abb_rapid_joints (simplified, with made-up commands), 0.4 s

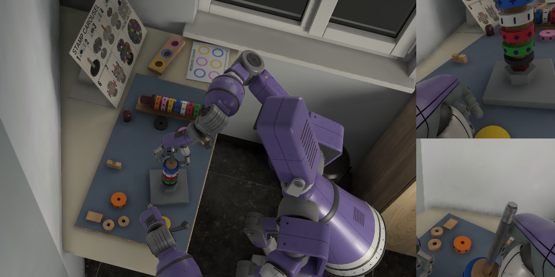R joints 142 39 -82 119 75 -75 87, 511 -1 174, -2 34 -94, 100 8 0, 27, tips 16 18 106, 16 76 108, 6 44 68, -10 41 60. L joints 117 65 -78 113 100 -54 11, 499 140 38, -22 -26 -94, -77 64 0, 38, tips 15 -10 115, 15 -83 115, 6 -43 74, -10 -40 66. Torso joints 244. Base. Camera 390 740 1539, 2 -54 -84, -97 -21 12
T_ROB_R: MoveAbsJ [142.4,38.8,-81.6,119.1,75.5,-75.0,86.8], v10, fine, tool0;
T_ROB_R: g_MoveTo 27.2;
T_ROB_R: Set_thumb [16.5,17.7,106.3];
T_ROB_R: Set_index [16.4,75.9,107.7];
T_ROB_R: Set_middle [6.3,43.9,68.3];
T_ROB_R: Set_ring [-9.8,41.4,60.2];
T_ROB_L: MoveAbsJ [116.5,64.8,-78.0,113.3,99.8,-54.3,10.9], v10, fine, tool0;
T_ROB_L: g_MoveTo 38.3;
T_ROB_L: Set_thumb [15.3,-9.9,114.5];
T_ROB_L: Set_index [15.2,-83.2,115.5];
T_ROB_L: Set_middle [6.5,-43.3,73.7];
T_ROB_L: Set_ring [-9.8,-40.3,66.0];
Set_torso [244.1];
Set_base [0.0,0.0,0.0];

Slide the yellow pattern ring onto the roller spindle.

T_ROB_R: MoveAbsJ [141.3,45.1,-80.1,120.2,78.1,-73.5,80.0], v80, fine, tool0;
T_ROB_R: g_MoveTo 26.8;
T_ROB_R: Set_thumb [16.3,17.7,106.0];
T_ROB_R: Set_index [16.1,76.3,107.5];
T_ROB_R: Set_middle [6.3,43.6,73.7];
T_ROB_R: Set_ring [-9.8,40.1,66.0];
T_ROB_L: MoveAbsJ [116.5,64.7,-78.0,113.3,99.8,-54.3,11.0], v10, fine, tool0;
T_ROB_L: g_MoveTo 38.2;
T_ROB_L: Set_thumb [14.9,-10.6,114.2];
T_ROB_L: Set_index [15.2,-83.1,115.4];
T_ROB_L: Set_middle [6.5,-43.3,73.8];
T_ROB_L: Set_ring [-9.8,-40.4,66.1];
Set_base [-0.2,0.2,0.0];
